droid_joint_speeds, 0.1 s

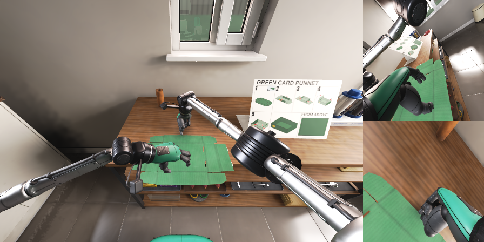R joints 72 -2 -58 39 47 -80 24, 596 -2 10, -46 -7 -88, 87 17 -47, 0, tips 21 44 80, 18 44 123, 6 44 74, -10 40 66, -22 38 60. L joints 40 54 -58 127 65 -43 -12, 372 15 65, 9 -25 -96, -32 91 -26, 60, tips 15 -9 124, 23 -84 126, 6 -85 126, -10 -40 66, -21 -39 60. Torso joints 249. Base. Head 0 35. Camera 140 0 509, 75 0 -67, 0 -100 0

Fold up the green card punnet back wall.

[0.33, 0.10, -0.56, -0.27, 0.68, 0.12, -0.12, 1.00, 0.000, 0.000, 0.000, 0.000, 0.031, 0.007, 0.000, 0.000, 0.000, 0.000, 0.000, 0.000, 0.000, 0.000, 0.000, -0.17, -0.05, -0.10, 0.02, -0.31, 0.11, 0.08, 0.38, 0.000, 0.000, 0.000, 0.000, 0.000, 0.000, 0.000, 0.000, 0.000, 0.000, 0.000, 0.000, 0.000, 0.000, 0.000, -0.012, 0.000, 0.000, 0.00, 0.00, 0.00]
